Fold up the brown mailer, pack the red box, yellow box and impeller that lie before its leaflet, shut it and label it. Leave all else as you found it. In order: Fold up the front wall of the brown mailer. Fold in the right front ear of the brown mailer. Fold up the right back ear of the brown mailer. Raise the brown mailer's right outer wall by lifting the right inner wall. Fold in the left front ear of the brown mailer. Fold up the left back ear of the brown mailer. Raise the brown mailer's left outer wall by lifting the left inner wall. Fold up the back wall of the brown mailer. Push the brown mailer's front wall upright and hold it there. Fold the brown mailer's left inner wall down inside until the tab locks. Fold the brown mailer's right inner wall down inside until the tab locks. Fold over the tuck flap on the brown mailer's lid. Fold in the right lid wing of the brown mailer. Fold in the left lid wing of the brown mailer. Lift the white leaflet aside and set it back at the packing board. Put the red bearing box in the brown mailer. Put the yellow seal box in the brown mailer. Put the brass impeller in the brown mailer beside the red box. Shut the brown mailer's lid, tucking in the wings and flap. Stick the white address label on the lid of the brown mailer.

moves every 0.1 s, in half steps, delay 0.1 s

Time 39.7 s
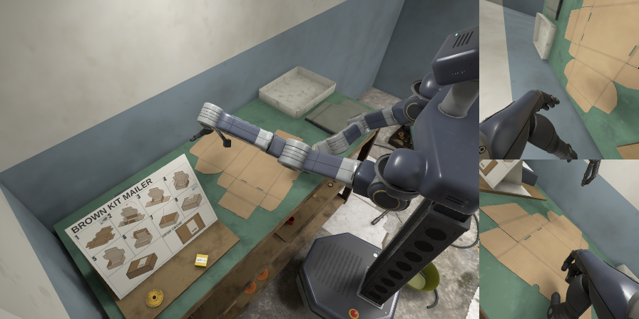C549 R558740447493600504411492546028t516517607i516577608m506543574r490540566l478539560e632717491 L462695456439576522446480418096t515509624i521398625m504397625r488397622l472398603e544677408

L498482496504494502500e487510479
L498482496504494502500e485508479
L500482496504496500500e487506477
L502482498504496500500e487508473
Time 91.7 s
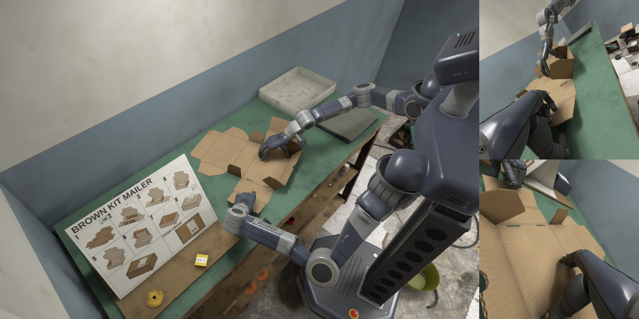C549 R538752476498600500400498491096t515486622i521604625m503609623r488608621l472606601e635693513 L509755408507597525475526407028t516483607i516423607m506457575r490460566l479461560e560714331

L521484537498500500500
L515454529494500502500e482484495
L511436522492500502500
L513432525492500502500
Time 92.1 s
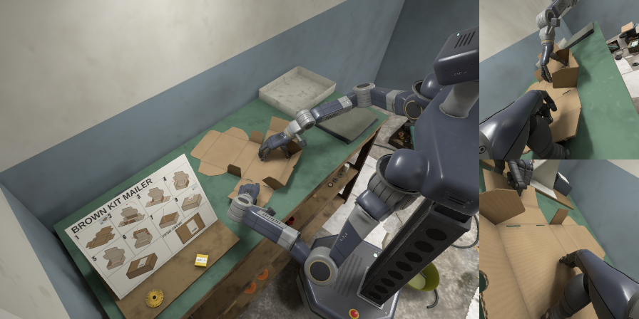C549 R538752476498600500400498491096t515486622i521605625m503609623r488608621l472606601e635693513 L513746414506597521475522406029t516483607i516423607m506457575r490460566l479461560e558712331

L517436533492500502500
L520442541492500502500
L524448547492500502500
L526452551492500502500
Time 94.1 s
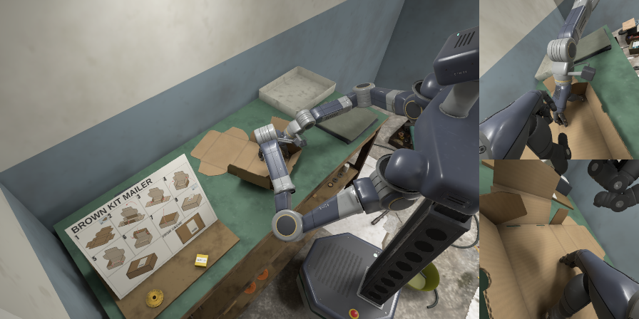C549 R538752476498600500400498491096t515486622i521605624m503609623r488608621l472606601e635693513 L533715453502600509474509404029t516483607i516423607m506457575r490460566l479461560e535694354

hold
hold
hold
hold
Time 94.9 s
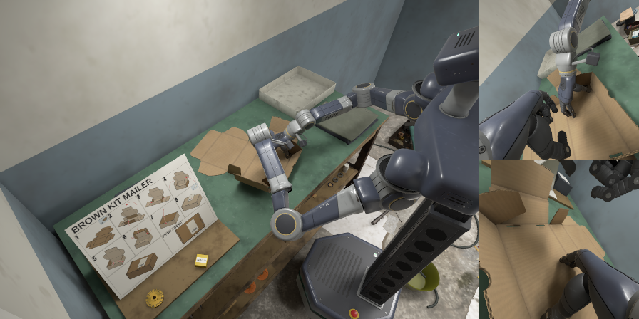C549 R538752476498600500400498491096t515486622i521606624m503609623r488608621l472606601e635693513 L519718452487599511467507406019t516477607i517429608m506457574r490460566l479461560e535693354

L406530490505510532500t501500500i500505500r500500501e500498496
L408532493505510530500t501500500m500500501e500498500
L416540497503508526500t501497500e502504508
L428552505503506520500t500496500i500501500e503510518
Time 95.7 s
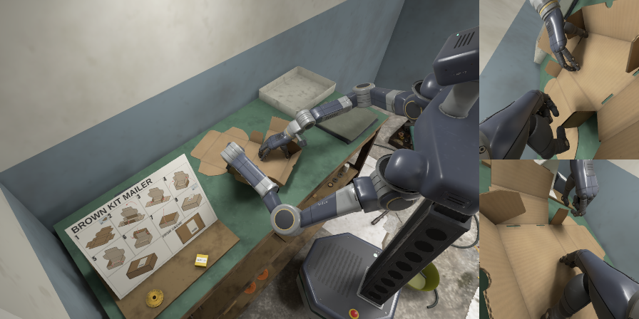C549 R538752476498600500400498491096t515486622i521606624m503609623r488608621l472606601e635693513 L488740454464592517458500409011t517472606i518435607m506457574r490460566l478461559e536697360

L496528502
hold
L500500500
Lt500496500i500504500
Lt500495500
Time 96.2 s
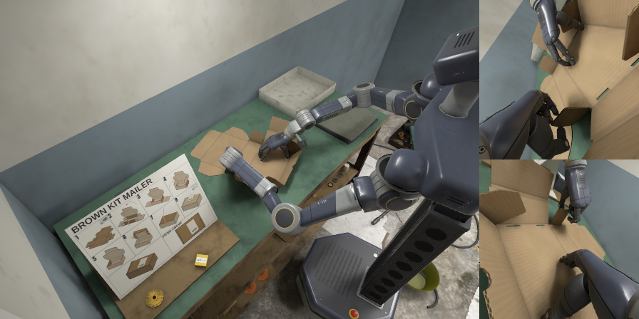C549 R538752476498600500400498491096t515486622i521606624m503609623r488608621l472606601e635693513 L487744454463591517458500409012t517473606i517434607m506457574r490460566l479461560e537698361

Li500505500
Lt500497500i500505500
Li500505500
Li500505500
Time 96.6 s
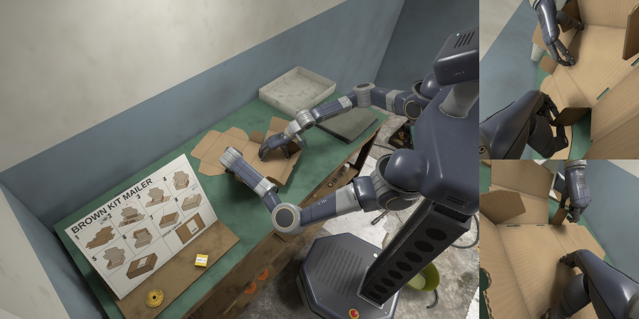C549 R538752476498600500400498491096t515486622i521606624m503609623r488608621l472606601e635693513 L487744454463591517458500409004t517468606i518439608m506457574r490460566l479461560e537698361

Lt500498500i500505500
Lt500497500i500505500
Lt500496500i500505500
Lt500501500i500501500
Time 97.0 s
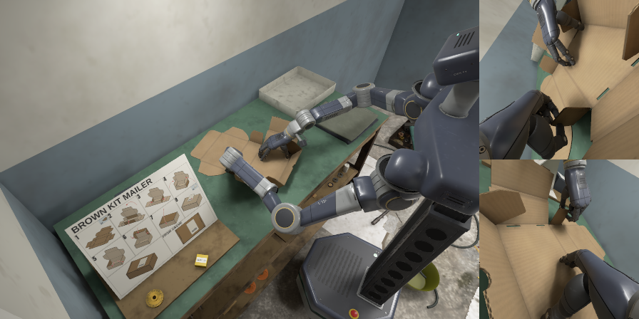C549 R538752476498600500400498491096t515486622i521606624m503609623r488608621l472606601e635693513 L487744454463591517458500409000t517466607i519445608m506457574r490460566l479461560e537698361

Lt501496497i501504497m500500499r500500498l500500499
Lt501489493i502510493m500500497r500500497l501500497
Lt503482489i504515489r500500497
Lt503482489i503513490m500500497r500500497l501499497
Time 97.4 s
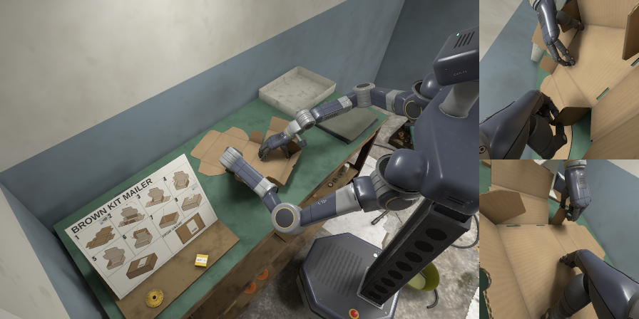C549 R538752476498600500400498491096t515486622i521606624m503609623r488608621l472606601e635693513 L487744454463591517458500409000t518464605i520449606m506456573r490460564l479461558e537698361

Lt503480488i503515489m500500497r500500497l501500497
Lm500500497r500500497
L504496498m500500497r500500497l500500498
L516488493m500500497r500500497l500500498
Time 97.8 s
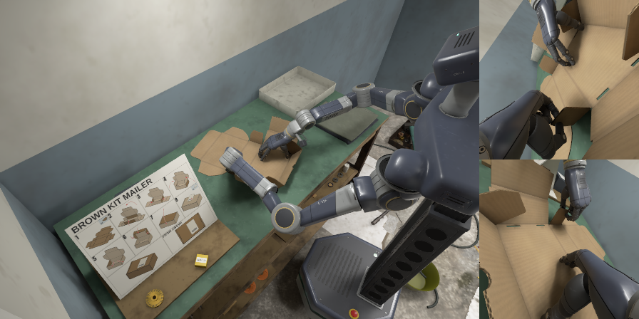C549 R538752476498600500400498491096t515486622i521606624m503609623r488608621l472606601e635693513 L487744454463591517458500409000t517463606i519449606m506455570r490460561l479461555e537698361

L531480485i504516488m500500497l500500498
L541480480
L543484478m500500497r500499498l500499498
L547490480t503479486i504519485m500500497
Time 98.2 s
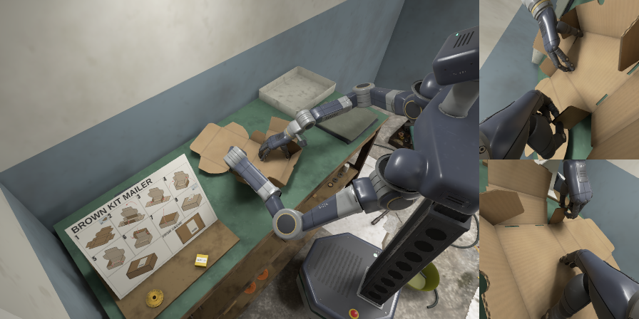C549 R538752475498600500400498490096t514485622i521606624m505608623r488608621l472606601e636693513 L493740451463591518458500409000t517463606i519449607m506455567r491460558l479461553e539700354

L551498482
L551506482m500500497r499499499l500499499e517514471
L551516484e519516473
L549524484e521522477
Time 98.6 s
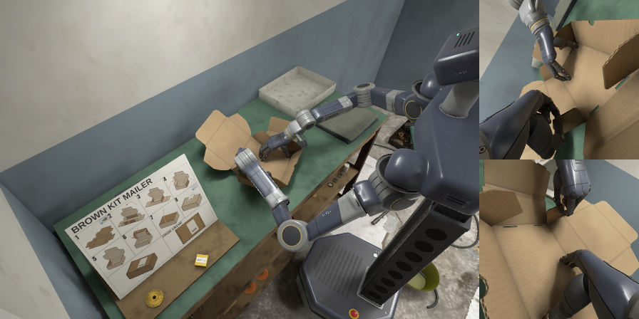C549 R539752475498600500401498490096t513485622i521606624m505608623r488608621l472606601e636693513 L502739447462591518458500409000t516462606i519449608m506455563r490459557l478459551e542703348

L545532486i504519484r500498499l500499500e525526481
L537538487e525524485
L528540489
L518540493
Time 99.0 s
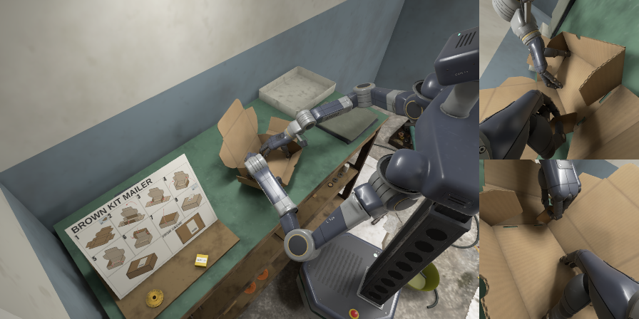C549 R539752475498600500401498490096t513485622i521606624m505608623r488608621l472606601e635693513 L511743444463591518458501409000t517463606i519449607m506455563r490457556l478458551e547708343

L508538498
L500530500
L494524500i504518486
hold
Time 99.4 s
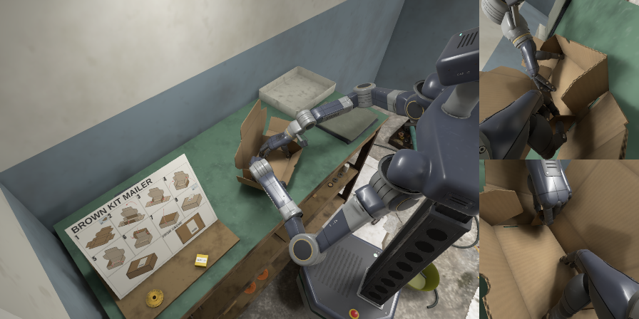C549 R539752475498600500400498490096t513486622i521606624m505609623r488608621l472606601e635693513 L513747443462591518458501409000t518463606i519449607m506454560r490457556l478458551e549710343

hold
R506480502m499499501r500501500
R512442502500504496500t502498499i500503498m499501500r500502499l500502499
R512418504500512504500t501493496i500508495m500505497r500506496l500505497
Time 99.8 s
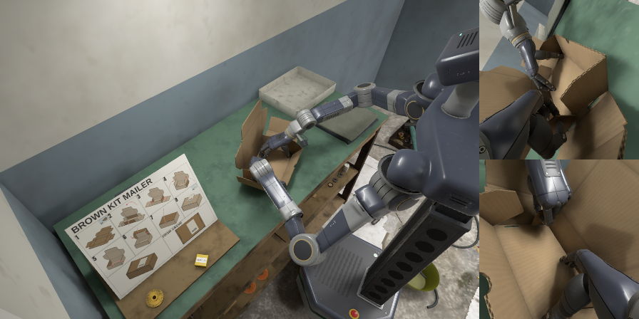C549 R540749475499600500400499491096t514486622i521606624m504609624r488609621l472606601e636691515 L513747443462591518458500409000t518463606i519449607m506454560r490457556l478458551e549710343

R518418509500520508500i500511494m500507496r500507496e519474519
R519422515500526510500t500494497m500505497r500505497l500505496
R523430517500532512500
R530452513501534514500t500499499
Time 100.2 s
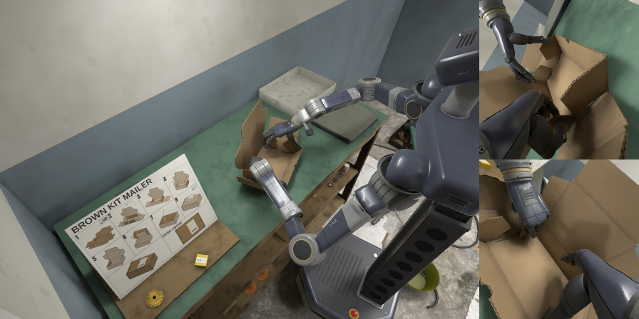C549 R544731478492600501401492507096t515479618i521613621m504615620r488616617l472612597e641688518 L513747443462591518458500409000t518463606i519449607m506454560r490457556l478458551e549710343

R536476505503534514500
R540492502505532514500
R542504502505532514500e528534489
R540516502504530512500
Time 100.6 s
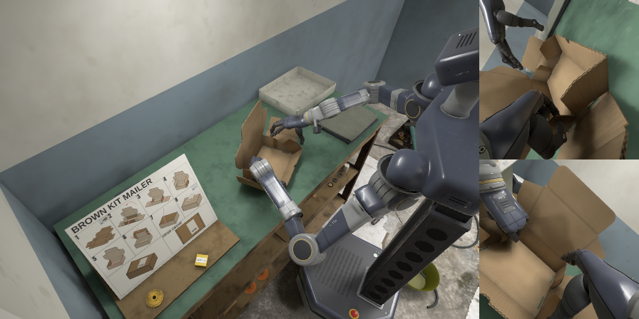C549 R552726479482598507407480532096t515479618i521613621m504615620r488616616l472613596e648694516 L513747443462591518458500409000t518463606i519449607m506454560r490457556l478458551e549710343

R530528499504524510500i501504497
R514548499
R498560502500504500500e515522487
R480542511498500496500i500504497e494506494
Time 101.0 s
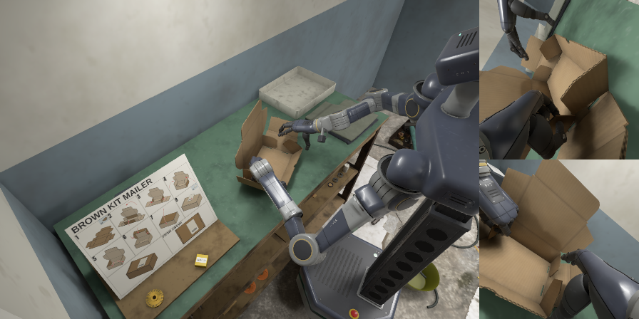C549 R558733480477597512414474544096t515479618i521613621m504615620r488616616l472613596e652702512 L513747443462591518458500409000t518463606i519449607m506454560r490457556l478458551e549710343

R463516517496500492500i500504497e472490503
R455500518494500488500i500504497
R455498518493500486500t501500500i500504497
R472504511494500488500i500504497
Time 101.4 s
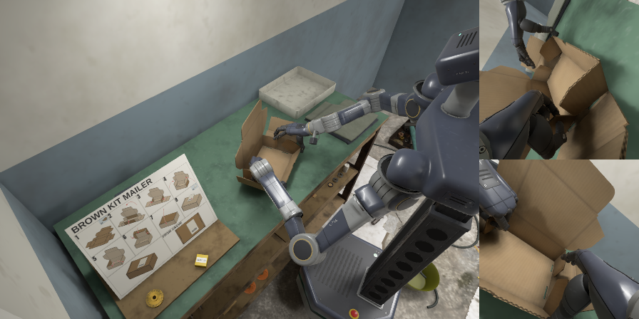C549 R551737483484598509413481545096t515479618i521613621m504615620r488616616l472613596e645698513 L513747443462591518458500409000t518463606i519449607m506454560r490457556l478458551e549710343

R488512504496500492500i500504497
R496516502496500492500t501500500
R498516502496500492500t501500500
R498516502496500494500t502500500
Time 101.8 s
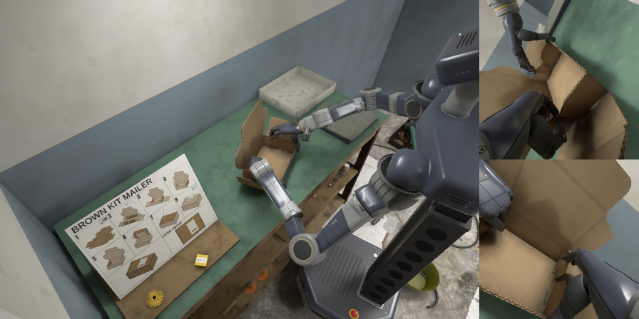C549 R549738484490599506412488545096t516479617i521614621m504616619r488616616l472613596e642698513 L513747443462591518458500409000t518463606i519449607m506454560r490457556l478458551e549710343

Rt500500501
R498514502
Rt499501500m501500502
Rt499500500i500497501m501498503r500496502l500496503
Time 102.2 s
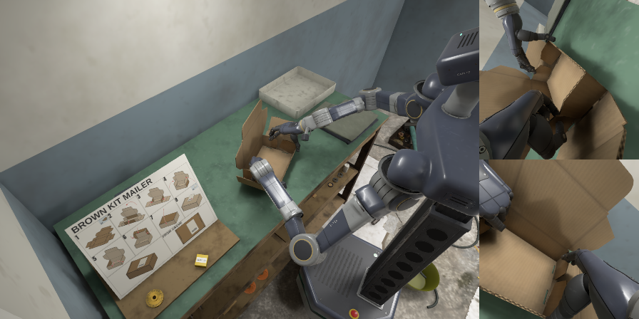C549 R549738483490599506412488545096t516478618i521614621m504616619r488616616l472613596e642698513 L513747443462591518458500409000t518463606i519449607m506454560r490457556l478458551e549710343

R498512502496500492500m501497503
R496512504494500490500m500496503 Lt502483490i503514490
R496512504t499504502i500495502m501500500r500493504l500494504 Lt501494497i501505497m500500501
R496512504494500490500t500511503i500493502m500499500 Lt500501500i500499500
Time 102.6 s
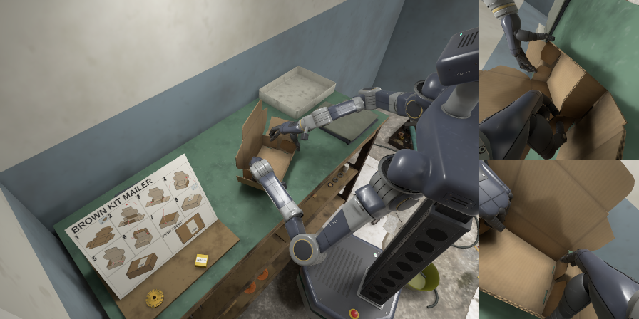C549 R548738484491599505412490546096t515478618i520606624m504614620r488611619l472608599e642697513 L513747443462591518458500409000t518463606i519449607m506454560r490457556l478458551e549710343

Rt500515505i500492503m500498501 Lt500502500i500498500
Rt500510503i500495501m500498501 L494512500t500503500i499496500m500500501
Rm501497503r500497500l500498502 L506486492t500504501i499495500
Rt499500500i500501500 L523454485t499512500i498486501m500502507r500502504l501502502
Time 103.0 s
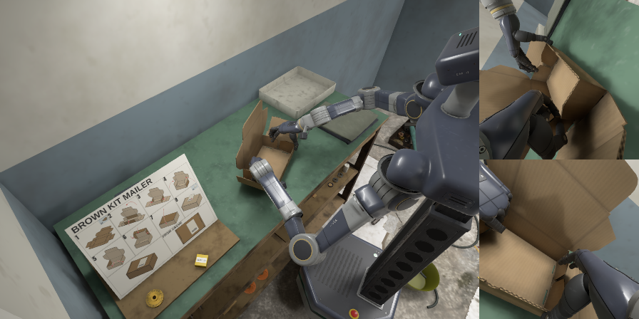C549 R548738484493600504411491546096t515488622i520598626m503613619r488605622l472604602e641697513 L514746443463591517458500409002t518467606i519446607m506454560r490457556l478458551e549710342

Rt500499500m501499503r500497500 L533430483500500496500t499510500i498485500m500503508r500501504l500501503
Rt500497499i500502500l500499501 L531426481498500490500t499506500m500501507r500502507l501502506e483472483
Rt500497499m501501502 L523432481495500480500t500501500i499495500m500500506
Rt500497499 L515438481493500472500m500500506r500500504l500500502
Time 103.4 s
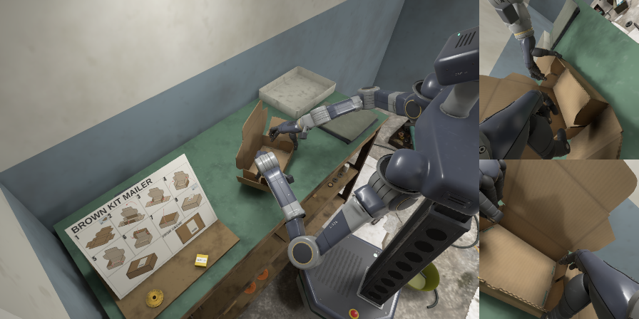C549 R548737484492600505411491546096t515485621i520600626m503612620r488603622l472602604e641697513 L520731438470594516458502409017t517476607i517431607m507456569r490459562l479461556e546705339

Ri501502500 L509440482493500468500m500500505r500500502l500500502
Rt500499500 L509440482493502466500r500500502
L511440482491502464500l501501503
L509444482491500468500m500500501r500500502l500500501
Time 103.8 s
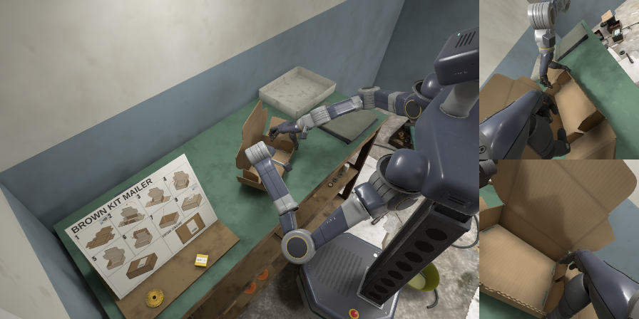C549 R548737484492600505411491546096t515482620i521601626m503612621r488603622l472601604e641697513 L524718434495599510458507409017t517476607i517431608m507456573r490459565l479461559e540697341

L504466490495500480500l500500501e484476505
Rm501501501
hold
hold
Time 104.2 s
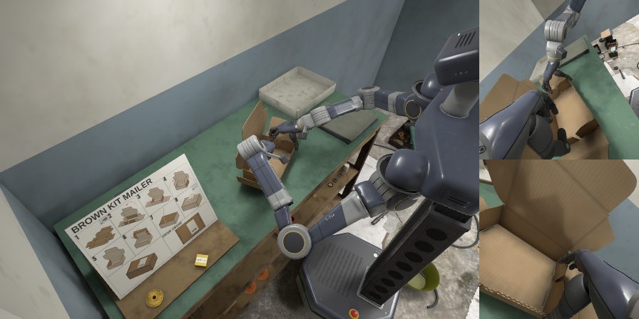C549 R548737484492600505411491546096t515482620i521602625m503612620r488603622l472601604e641697513 L525714432504600508459509409017t517476607i517431608m506456574r490459566l478461560e538694342

hold
hold
hold
L500502502
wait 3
Lt500500501i500499502
Lt500506508i498492510
Lt501518516i498478516
Lt501528516i499471514
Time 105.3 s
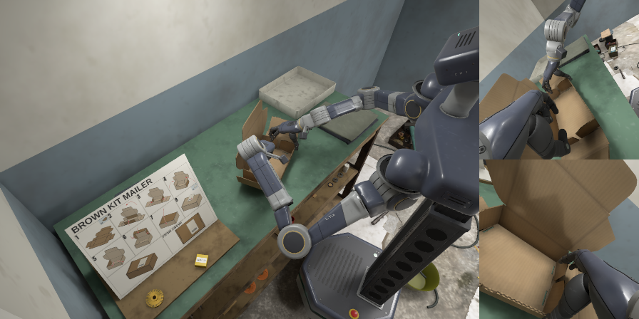C549 R548737484492600505411491546096t515482620i521602625m503612620r488603622l472601604e641697513 L525714432504600508459509409028t517482615i515421619m506456574r490459566l478461560e538694342

Lt499529508i501477506
Li501489500
Lt497508499i500495498
Lt498504499
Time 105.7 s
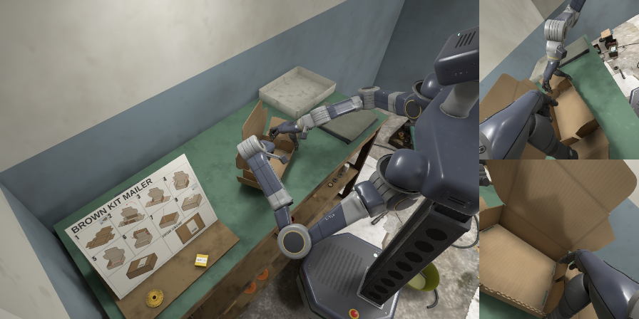C549 R548737484492600505411491546096t515482620i521602625m503612620r488603622l472601604e641697513 L525714432504600508459509409067t516510623i515401626m506456574r490459566l478461560e538694342

hold
hold
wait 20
L479506461504500498500t500486501i500507500
L459512420508500496500t500482501i500511500
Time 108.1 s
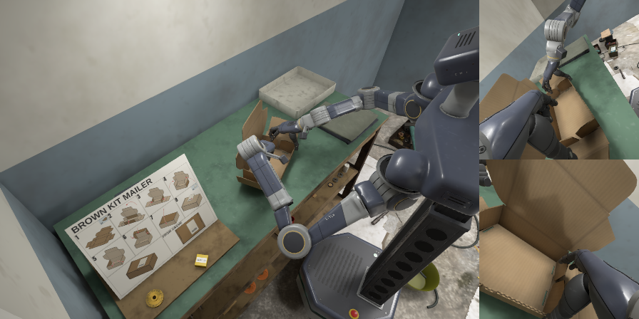C549 R548737484492600505411491546096t515482620i521602625m504612620r488603622l472601604e641697513 L523714430504599509459510409067t515510623i515399625m506456574r490459566l478461560e539695340

L452514402510500494500t500484501e534516445
L452514404510500494500i500510499e530510453
L455518412510500494500t500494500i500505500e527512465
L461528426512500494500t500495500i500506500e525516475
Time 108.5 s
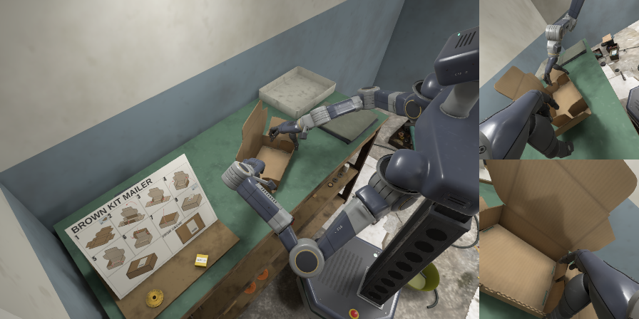C549 R548737484492600505412491546096t515482620i521602625m503612620r488603622l472601604e641697513 L513718409508598518460520410043t515493624i515414625m506456574r490459566l478461560e547699330

L474550453516500493500t500494500i500504500m500500499r500500499e528528489
L489570480518500491500t500498500i500502500m499500500r500501500e530538503
L504558508516500493500
L515534533514500495500m500500501
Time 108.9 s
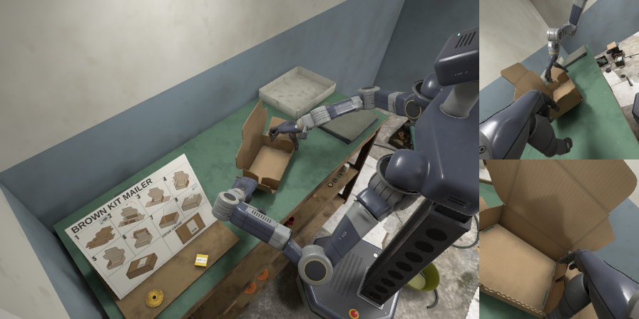C549 R548737484492600505412491546096t515482620i521602625m503612620r488603622l472601604e641697513 L510729404514594531462534414037t515489624i515417625m506456574r490460566l478461560e552706330

L522510551510500496500
L526492559508500496500
L528482563508500496500
L530480563506500496500e495506518
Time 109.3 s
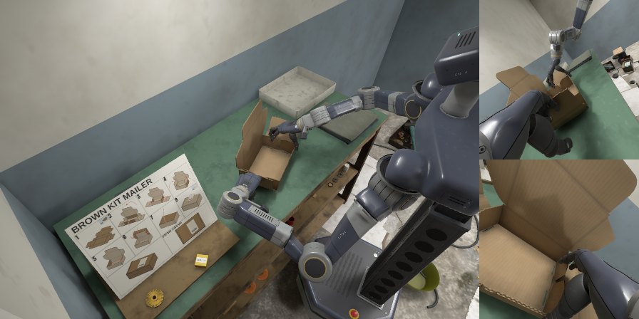C549 R548737484492600505411491546096t515482620i521602625m503612620r488603622l472601604e641697513 L515729416517591538463541417038t515489624i515417625m506456575r490460566l478461560e554710334

L528486563506500496500e495506518
L528492561508500496500e499510522
L528504561510500496500e505516524
L526518559508500498500t500499500i500501500
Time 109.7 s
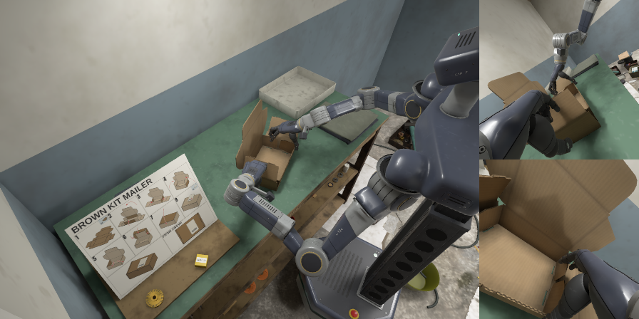C549 R548737484492600505411491546096t515482620i521602625m503612620r488603622l472601604e641697513 L521727429520588543464547419037t515489624i515418625m506456575r490460566l478461560e553712339

L522532551502500500500t500494500i500506500m500500499r500499499l501500499
L518540541494500502500t500491500i500508500m500500497r500500497l501500497
L515538531482500507500t501488499i501510499
L511532522471498513500t500501500i500498500m500500501r500500501l500500501
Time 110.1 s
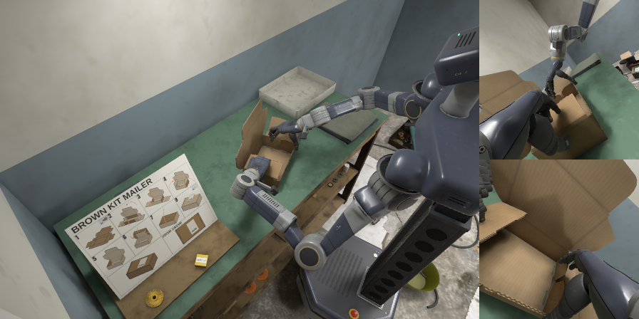C549 R548737484492600505411491546096t515482620i521602625m503612620r488603622l472601604e641697513 L525735438518591538463542417025t515481624i515426625m506456572r490460564l479461557e553714343

L507526516467500515500t500504500l500500502
L506522510467500515500t499502501i499498501e466468507
L502518506471500515500t500494500i500507500m500500499r500499500
L500514502475500513500t500491499i500510499m500500497r500500497l500500498
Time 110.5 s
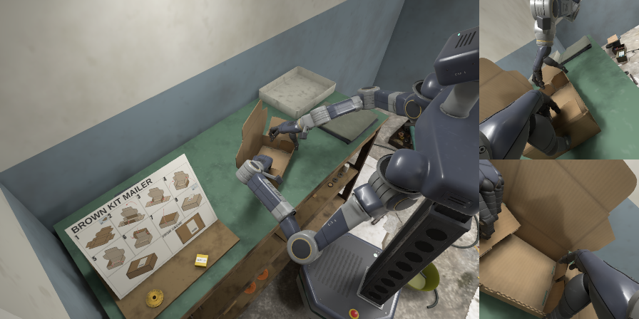C549 R548737484492600505411491546096t515482620i521602625m503612620r488603622l472601604e641697513 L526740440507598516460518410028t515483624i515424625m506456574r490460566l479461559e547708345

L498512498482500509500i501508499
L498510496488500504500t500493499i500507499m500500497r500500497l500500497
L496508496498500500500m500500497r500500497
L496504494508500496500t500494499i500506499m500500497l500499498
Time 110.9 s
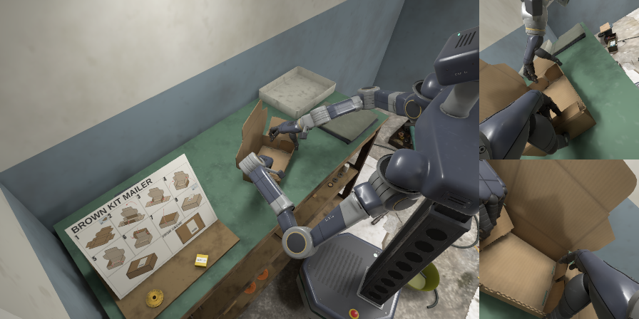C549 R548737484492600505411491546096t515482620i521602625m503612620r488603622l472601604e641697513 L525742439504600507459508409020t515478624i515430625m506456570r490460562l479461556e545706346

L496504492516500493500t501492499i501506499m500500497r500499497l500499498
L496504492518500491500t501492499i501508499m500500497l501499498
L496504492522500491500m500500497r500499498l500499498
L498504494526500489500t500493499i501510498m500500497r499499498l500499498
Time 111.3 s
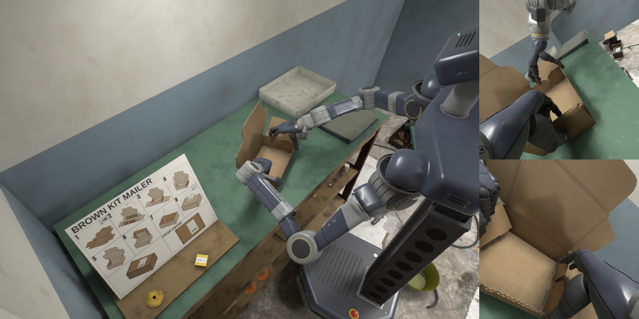C549 R548737484492600505411491546096t515482620i521602625m503612620r488603622l472601604e641697513 L525742438509597521460523411015t515474623i515432625m506456566r490459559l479459554e550711344

L498506494529500487500t500493499i501510498m500499498r499499498
L498506496531500487500t500493499m500499498r500499498l500499498
L498506496531500487500t501493499r500499498
L498508496529500487500t501493499e522518503
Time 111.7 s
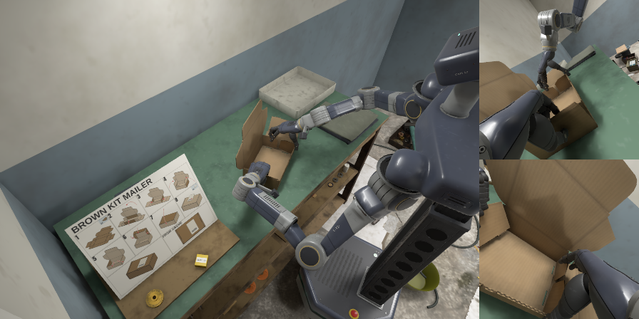C549 R548737484492600505411491546096t515482620i521602625m503613620r488603622l472601604e641697513 L524742437518589542463546419011t515471623i516436624m506455563r490458557l478458552e557717344

L500514500518500491500i501507498
L502520502
L502526504500500498500t500496499
Ri500509496r500509497l500508495 L502532504500500498500t500497500i500505499
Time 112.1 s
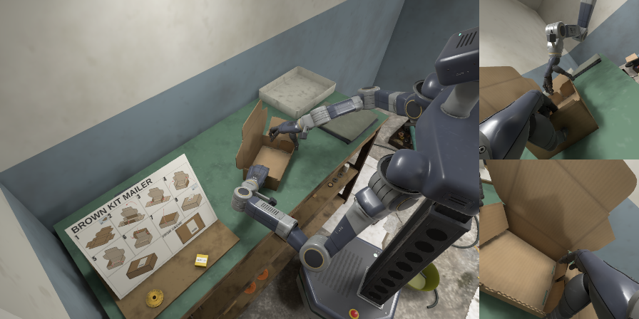C549 R548737484493600505411491546096t515482620i521602625m503613620r488603622l472601604e641697513 L524742437521584550465554423010t515470623i516436625m506454563r490457556l478458551e558718344

L502538504m500502501r500500501l501501501
Rm501497503l501505497 L502544504
Rl500503498
Rm501496504l500501499 L504544504496502496500
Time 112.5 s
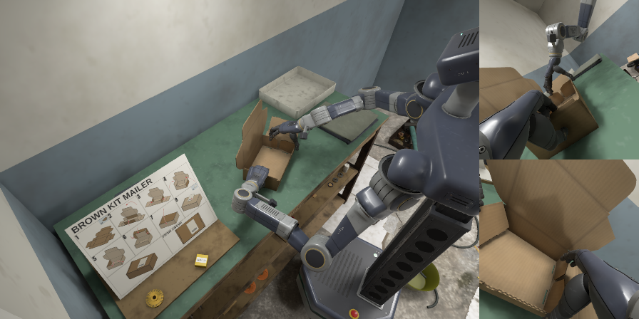C549 R548737484492600505411491546096t515483620i521610622m504614621r488611619l472608600e641697513 L524742436521583552465555424011t516470623i515435625m506452563r490458557l479459552e559718344

Rm501495504
L504544506t500496499i501508498
R494504502500500500500m501495503 L494504502500500500500
Rm501494503 Lt500495499i501509498m500502500r500499499l500499499
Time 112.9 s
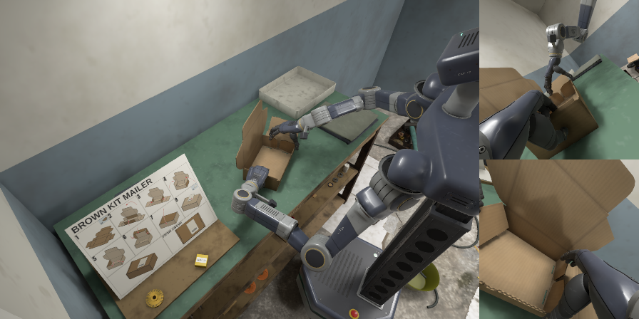C549 R548737484491599506412489546096t515483620i521611621m504612623r488611619l472609599e641697513 L524742436521583552465555425010t516469623i515434625m506454565r490458557l479459552e559719344

R498506502 L496506504t500493498i501511497
Lm500500499
Rm501497501 Lr500500499
R500508500496500494500t500502501i500499500m500496501r500495503l500495503
